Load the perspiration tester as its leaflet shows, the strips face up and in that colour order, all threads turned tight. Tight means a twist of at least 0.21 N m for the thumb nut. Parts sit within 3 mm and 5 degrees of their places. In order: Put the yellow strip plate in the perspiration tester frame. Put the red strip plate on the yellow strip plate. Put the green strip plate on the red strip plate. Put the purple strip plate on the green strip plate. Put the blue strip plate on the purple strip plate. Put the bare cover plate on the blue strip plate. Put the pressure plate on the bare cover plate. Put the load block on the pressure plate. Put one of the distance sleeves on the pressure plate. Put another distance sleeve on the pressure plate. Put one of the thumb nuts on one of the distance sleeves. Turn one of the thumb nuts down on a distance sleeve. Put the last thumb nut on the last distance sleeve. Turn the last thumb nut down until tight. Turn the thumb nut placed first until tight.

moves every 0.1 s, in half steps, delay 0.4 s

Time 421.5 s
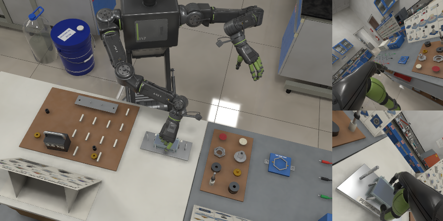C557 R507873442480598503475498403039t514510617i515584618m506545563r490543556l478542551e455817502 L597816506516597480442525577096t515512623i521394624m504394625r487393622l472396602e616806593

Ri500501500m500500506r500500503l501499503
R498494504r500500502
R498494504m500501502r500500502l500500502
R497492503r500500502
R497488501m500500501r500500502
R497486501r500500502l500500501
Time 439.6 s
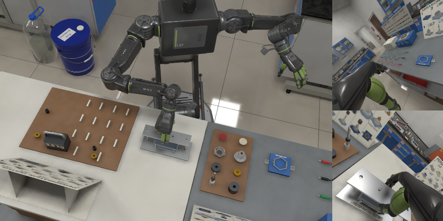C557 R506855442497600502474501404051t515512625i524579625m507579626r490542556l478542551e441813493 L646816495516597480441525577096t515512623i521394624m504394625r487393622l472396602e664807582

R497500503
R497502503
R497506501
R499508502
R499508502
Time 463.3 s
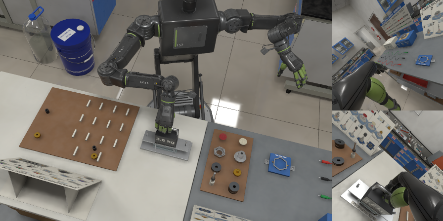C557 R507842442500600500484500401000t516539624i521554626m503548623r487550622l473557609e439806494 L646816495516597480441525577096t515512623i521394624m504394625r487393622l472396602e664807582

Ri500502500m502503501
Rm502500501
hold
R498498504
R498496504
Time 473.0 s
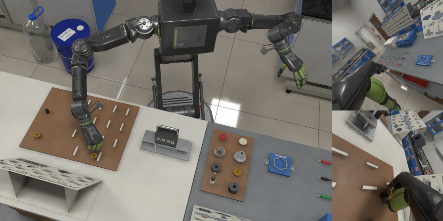C557 R419877437481596480572500430006t515530624i516558625m506544573r490540565l479539559e403810533 L645816495516597480441525577096t515512623i521394624m504394625r487393622l472396602e664806582

R501494503m500500497r500500497l500500498
R501490503
R499482502m500500497r500501497l500500498
R500474500
R502470501m500500497r500501498l500501498
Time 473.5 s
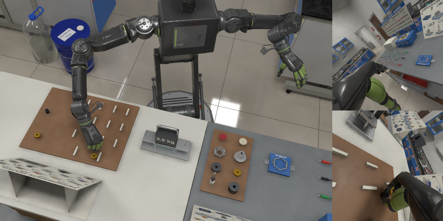C557 R419877437481596481572500430005t515531624i516558625m506544568r490540561l479540555e403810533 L645816495516597480441525577096t515512623i521394624m504394625r487393622l472396602e664806582

R502472501
R501478503
R499482502t503514496m500501499r500501499l500501499
R499488502
hold
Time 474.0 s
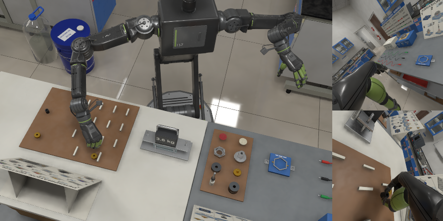C557 R419872437481596480572500430005t515531624i516558625m506544564r490541557l478540552e403809534 L645816495516597480441525577096t515512623i521394624m504394625r487393622l472396602e664806582

Rr499502499
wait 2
R502484501
R510468498500502500500
R537454491500508500500
R566448480502512501500
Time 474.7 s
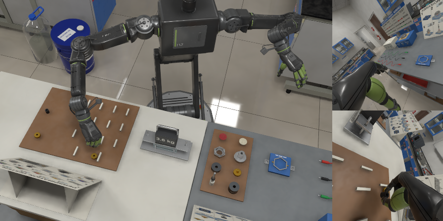C557 R419869437481596480572500430005t515531624i516558625m506545563r490543556l478541551e402808535 L645816495516597480441525577096t515512623i521394624m504394625r487393622l472396602e664806582

R588452472500512500500
R596458469500512500500
R597462470500514500500
R600462469500514500500
R600462473500514500500e535492441
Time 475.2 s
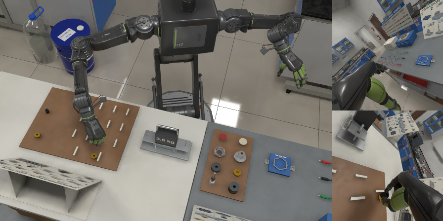C557 R426861434480596482568500427005t515531624i516558625m506545563r490543556l478541551e403807533 L645816495516597480441526577096t515512623i521394624m504394625r487393622l472396602e664806582

R600462477500514500500
R600460482499514502500
R602460487498514499500
R602460494498514499500t504514496i502488496
R600462502500514500500
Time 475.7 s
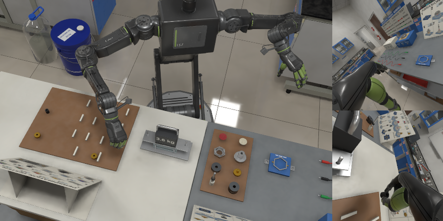C557 R452851426478596485559500419005t515531624i516558625m506545563r490543556l478541551e411807519 L645816495516597480441526577096t515512623i521394624m504394625r487393622l472396602e664806582

R601460509500514500500
R602462513500514500500
R601460520500512500500e566474455
R598462525500512500500
R597462529500514500500
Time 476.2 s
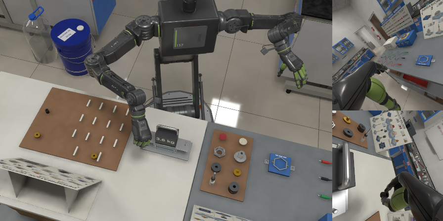C557 R480841423476596487548500412005t516531624i517558625m506545563r490543556l478541551e425805503 L646816495516597480441525577096t515512623i521394624m504394625r487393622l472396602e664806582

R598466531500514500500
R594476530500514500500
R588492529500514500500e580486475
R571524523500514500500e567500482
R547550517500512500500
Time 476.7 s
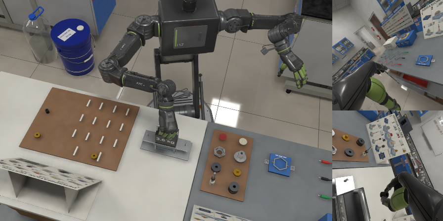C557 R507831429474596490536500407005t517531624i517558625m506545563r490543556l478541551e443799492 L646816495516597480441525577096t515512623i521394624m504394625r487393622l472396602e664807582

R524566511500508500500
R506566505498506499500
R499570502500506500500
R499564502501504498500t501514496
R499548502500504500500
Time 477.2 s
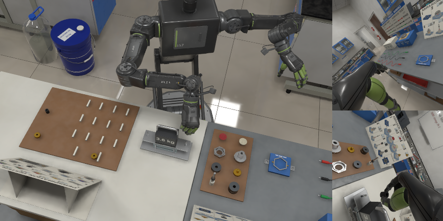C557 R528834436473596494524500403005t517531624i517558625m506545563r490543556l478541551e461798486 L646816495516597480441525577096t515512623i521394624m504394625r487393622l472396602e664806582

R497530503
R497512503
R497504503
hold
hold
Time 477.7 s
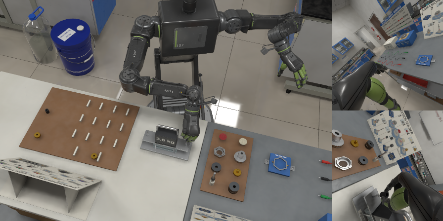C557 R529851436473596495519500402005t516531624i517559625m506545563r490543556l478541551e463807486 L646816495516597480441525577096t515512623i521394624m504394625r487393622l472396602e664806582

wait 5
R495498502
hold
hold
hold
R497498501
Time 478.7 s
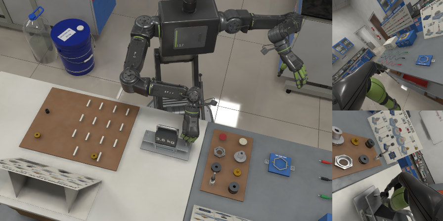C557 R529853436473596495519500402005t516531624i517559626m506545563r490543556l478541551e463808486 L646816495516597480441525577096t515512623i521394624m504394625r487393622l472396602e664806582

R496500500e500492500
hold
R496502500
R497508503
R497508503
R499508502
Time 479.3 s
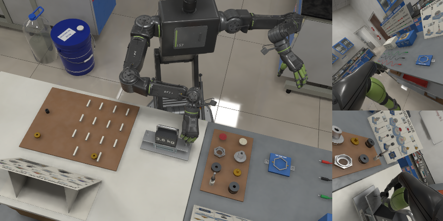C557 R529853436473596495519500402005t516531624i517559626m506545563r490543556l478541551e462808486 L646816495516597480441525577096t515512623i521394624m504394625r487393622l472396602e664806582

R499510502
R499508502
R497504501
hold
hold
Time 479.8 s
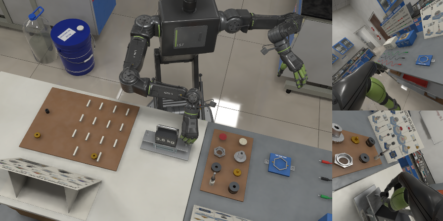C557 R528856436473596495519500402005t516531624i517559626m506545563r490543556l478541551e462808486 L646816495516597480441525577096t515512623i521394624m504394625r487393622l472396602e664806582

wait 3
R497504501
R497510501
R498522504
R498528504
R497524501
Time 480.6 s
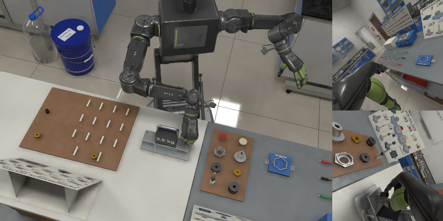C557 R528857436473596495519500402005t516531624i517559626m506545563r490543556l478541551e462809486 L646816495516597480441525577096t515512623i521394624m504394625r487393622l472396602e664806582

R497516501
hold
hold
hold
hold
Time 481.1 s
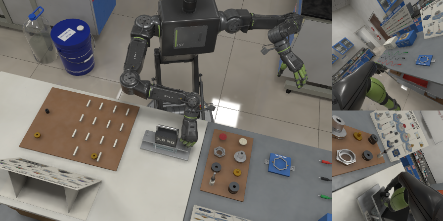C557 R528863436473596495519500402005t516532624i517559626m506545563r490543556l478541551e462812486 L646816495516597480441525577096t515512623i521394624m504394625r487393622l472396602e664806582

Rt501507498i500494498
Rt500501500i500499500
Rt500498500i500502500
Rt500496500i500504500
Rt500490500i500512500m500500502r500499502l500500501
Rt499490500i499512500m500501504r501496503l500499504
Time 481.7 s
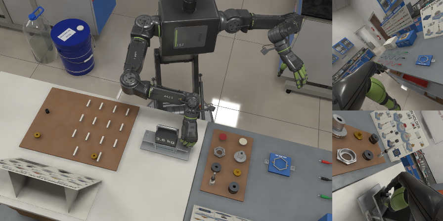C557 R528864436473596495519500402005t516531624i517559626m506545563r490543556l478541551e462813487 L646816495516597480441525577096t515512623i521394624m504394625r487393622l472396602e664806582

Rt499495500i499508500m500499506r500499505l500499503
Rm500500506r500499503l501498505
Rm500499505r500501505l501500503
Rm500499505l500500503
Rm500500502r500501503l500500502
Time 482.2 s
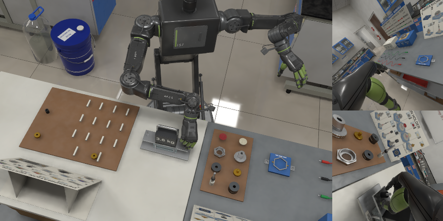C557 R528864436473596495519500402020t516522624i516570626m506545565r490542557l478541552e462813486 L646816495516597480441525577096t515512623i521394624m504394625r487393622l472396602e664806582

R499496502m500500502r500500502
R499490502
R497484501l501500501
R497476503r500499501
R497466503
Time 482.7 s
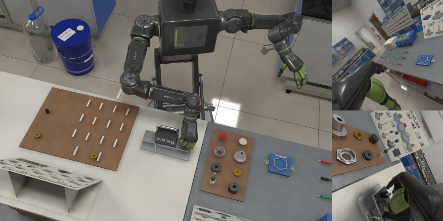C557 R528864436473596495519500402021t515521624i515572626m507544573r490541564l478540558e462813486 L646816495516597480441525577096t515512623i521394624m504394625r487393622l472396602e664806582

R497444501
R497418501l500499500e504458495
R498398504e504446495
R499390502e505440498
R498392504
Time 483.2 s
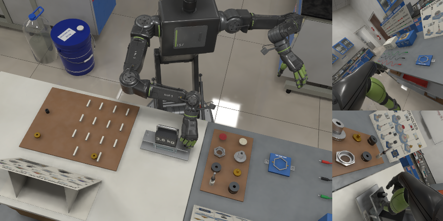C557 R528859436473596495519500402021t515521624i515572626m507544574r490540566l479540559e462811486 L646816495516597480441525577096t515512623i521394624m504394625r487393622l472396602e664806582

R497392503
R497410503500502500500
R497434501
R497460501
hold
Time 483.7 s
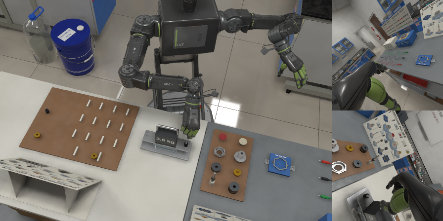C557 R528834436473596495519500402021t515521624i515573626m507544574r490540566l479539559e463797486 L646816495516597480441525577096t515512623i521394624m504394625r487393622l472396602e664807582

hold
hold
hold
B500499500
B496492500
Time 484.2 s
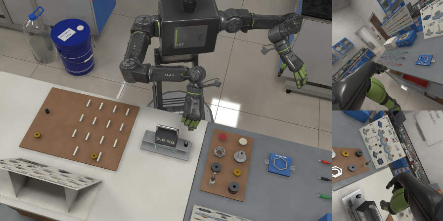C557 R528819436473596495518500402021t515521624i515573626m507544574r490540566l479539559e465790486 L646816495516597480441525577096t515512623i521394624m504394625r487393622l472396602e664806582

B490481501
B486473502
R483494508499500497500 B487475502
B492486500
R510500498
hold
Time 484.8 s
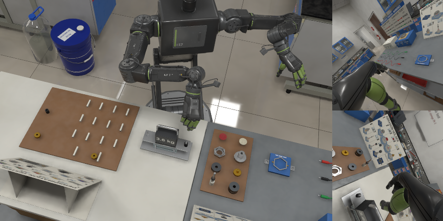C557 R526819437472596495518500402021t515521624i515573626m507544574r490540566l479539559e461790487 L644817496515597480441525577096t515512623i521394624m504394625r487393622l472396602e660806583

hold
hold
hold
hold
hold
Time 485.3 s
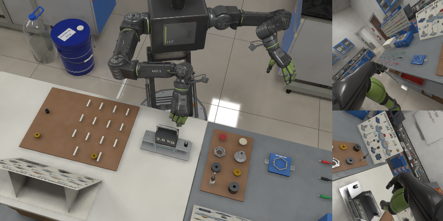C557 R517819440473596495518500402021t515521624i515573626m507544574r490540566l479539559e455790490 L635816500516597480441526577096t515512623i521394624m504394625r487393622l472396602e653807586

hold
hold
R484498506t500501500i500498499
R461500513499502497500i500499500
R431510521500502496500
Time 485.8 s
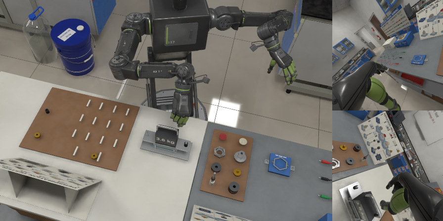C557 R517819440473596495518500402021t515521624i515573626m507544574r490540566l479539559e454790490 L634815500516597480441526577096t515512623i521394624m504394625r487393622l472396602e653806586

R408520528502502496500
R396524532502502496500
R395524533502504495500
R397526534502504495500e400518551
R397524534502502496500
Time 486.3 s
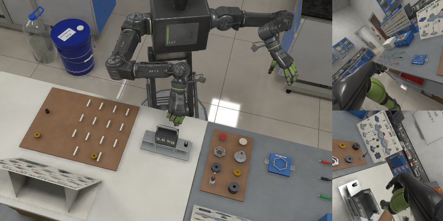C557 R511820442474596495518499402020t515522624i515572626m507544574r490540566l479539559e447792491 L635816499516597480441525577096t515512623i521394624m504394625r487393622l472396602e653806586

R395522533502502496500
R393524533502504495500
R393526533501504494500
R396526532500502496500
R396524532502502496500
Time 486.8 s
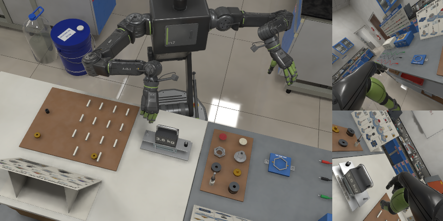C557 R483827450478598496515500401020t515522624i515572626m507544574r490540566l479539559e419798503 L635816499516597480441525577096t515512623i521394624m504394625r487393622l472396602e653807586

R397524534502504496500e440494602
R397524534501504494500
R397524532
R397526532502504496500
R395524533500504496500
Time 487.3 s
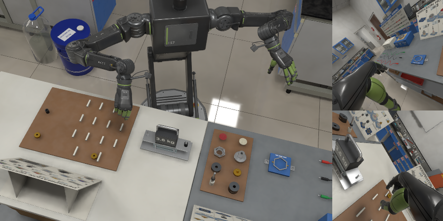C557 R455834458483598498513500401020t515522624i515572626m507544574r490540566l479539559e398803526 L635816499516597480441525577096t515512623i521394624m504394625r487393622l472396602e653806586

R395524533501504494500
R397524532
R398524531500502496500e497488575
R398524531500504496500
R396524532500504496500
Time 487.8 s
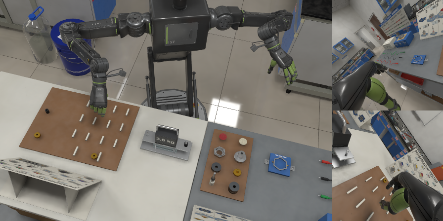C557 R427841466487599499509500400020t515522624i515572626m507544574r490540566l479539559e387799554 L635816500516597480441525577096t515512623i521394624m504394625r487393622l472396602e653807586

R396526532500502496500
R397524532501502494500
R397524532500504496500
R398524531500504496500e501508516
R398526531502502496500
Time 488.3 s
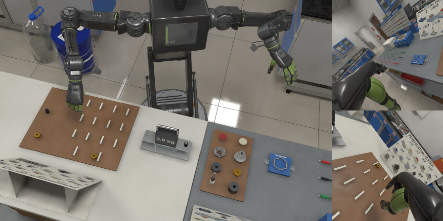C557 R400848475491600499507500400020t515522624i515572626m507544574r490540566l479539559e386795573 L635816500516597480441526577096t515512623i521394624m504394625r487393622l472396602e653807586

R398526531502502496500
R398526531500502496500
R411534527499502497500
R428540522501502498500
R459538512501502498500
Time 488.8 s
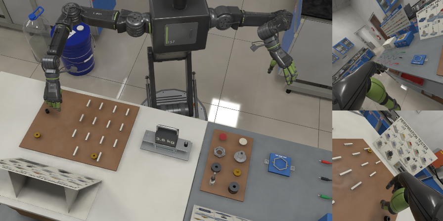C557 R372855483497600500504500400020t515522624i515572626m507544574r490540566l479539559e387796580 L635816500516597480441526577096t515512623i521394624m504394625r487393622l472396602e653807586

R485528504500502500500
R500514500
hold
R502498501
hold
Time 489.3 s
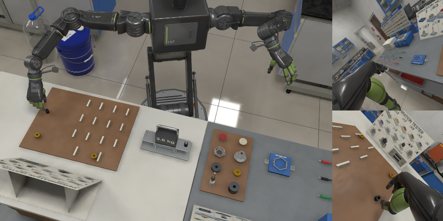C557 R351865489501600501502501400020t515522624i515572626m507544574r490540566l479539559e386799575 L635815500516597480441526577096t515512623i521394624m504394625r487393622l472396602e653807586

hold
hold
hold
R503498499
R505498498
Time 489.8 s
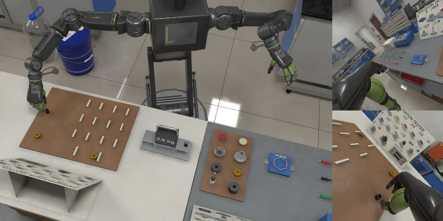C557 R350867489500600500501500400020t515522624i515572626m507544574r490540566l479539559e386800574 L635816500516597480441526577096t515512623i521394624m504394625r487393622l472396602e653807586

R505498498
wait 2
R504504500
R504514500
R506524501
R505530502
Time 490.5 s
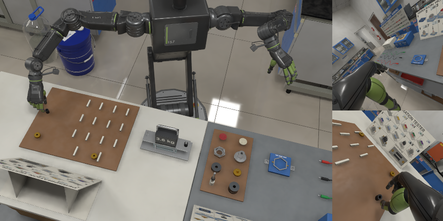C557 R351867489500600500501500400020t515522624i515572626m507544574r490540566l479539559e386799574 L635816500516597480441526577096t515512623i521394624m504394625r487393622l472396602e653807586

R504532502
R500528500
R500520500
R503512499
hold
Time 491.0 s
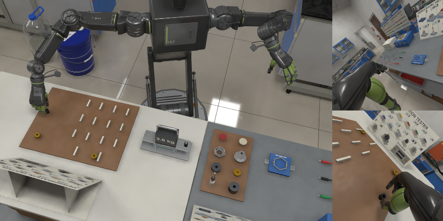C557 R352873489500600501501501400020t515522624i515572626m507544574r490540566l479539559e386800574 L635816500516597480441526577096t515512623i521394624m504394625r487393622l472396602e653807586

hold
R502498501
hold
hold
hold
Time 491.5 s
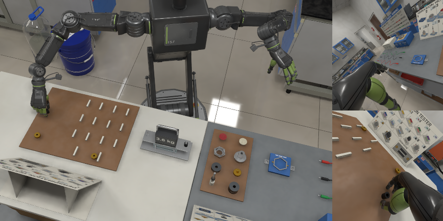C557 R352877489500600500501500400020t515522624i515572626m507544574r490540566l479539559e386801572 L635816500516597480441526577096t515512623i521394624m504394625r487393622l472396602e653807586

Rt500505500i500494500
hold
Ri500493499
Rt500504500i500493499
Rt500504500i500494500
Rt500504500
Rt499504500i500496500
Rt500504500i501494500
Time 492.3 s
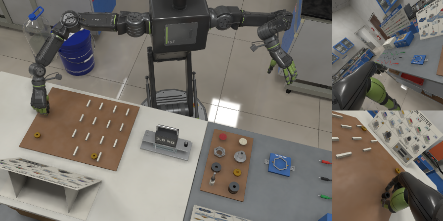C557 R352877489500600500501500400012t515527624i516565625m507544574r490540566l479539559e386801572 L635816500516597480441526577096t515512623i521394624m504394625r487393622l472396602e653807586

Rt500502499i500496499
Rt501506498i501493497m500500498r500500498l500501499
Rt501508498i501492497m500500497r500500497l501500497
Rt501510497i501492497m500500497r500500497l501501497
Rm500500497r500500497
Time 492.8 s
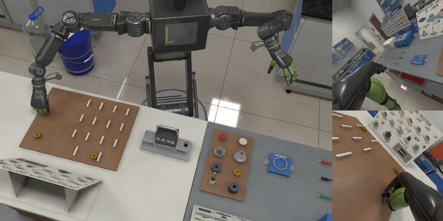C557 R352877489500600500501500400005t515531625i516559626m507544574r490540566l479539559e386801572 L635816500516597480441526577096t515512623i521394624m504394625r487393622l472396602e653807586

Ri501491497m500500497r500500497l501500498
R502496501t501509498m500500497r500500497l500500498
R502492501m500500497r500500497l500500498
R500486500t501510497m500500497r500501497l500500498
R501478498m500500497l500501498
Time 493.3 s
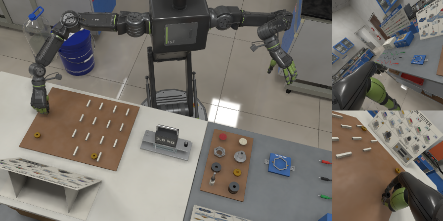C557 R352877489500600500501500400004t515532624i516558625m507544570r490540562l479540556e386801572 L635816500516597480441526577096t515512623i521394624m504394625r487393622l472396602e653807586

R502472501t501511497i501490497m500500497r500501498l500501498
R502472501i502489497m500500497
R502476501m500501498r499501499l500501499
R503480499l500501499
R501486498i502489496r499501499
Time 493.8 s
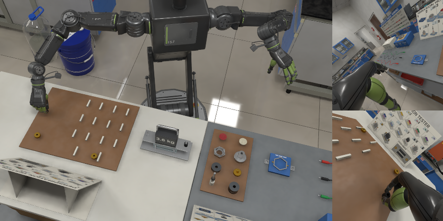C557 R352874489500600500501500400004t515532624i516558625m507544565r490541558l479540553e386800573 L635816500516597480441526577096t515512623i521394624m504394625r487393622l472396602e653807586

Rt502512497i502488496r500501499
R502496501
hold
Rt501513496i501488495r500501500
Ri501487495
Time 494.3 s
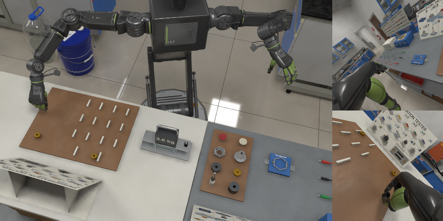C557 R352869489500600500501500400004t515532624i517558626m507545563r490542556l478542551e386799574 L635816500516597480441526577096t515512623i521394624m504394625r487393622l472396602e653807586

hold
Rt502513496
Rt502514496
R503490499i502486495
R505476498
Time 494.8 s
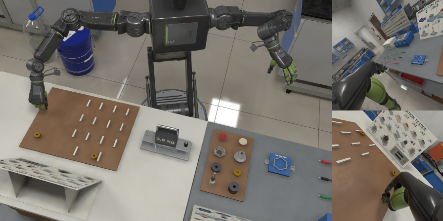C557 R352869489500600500501500400004t515532624i516558625m507545563r490543556l478542551e386799575 L635816500516597480441526577096t515512623i521394624m504394625r487393622l472396602e653807586

R526466492500502500500
R558462483500504500500
R585466473500504500500e502490519
R600476469500504500500e502488510
R605482467500504500500e501488503
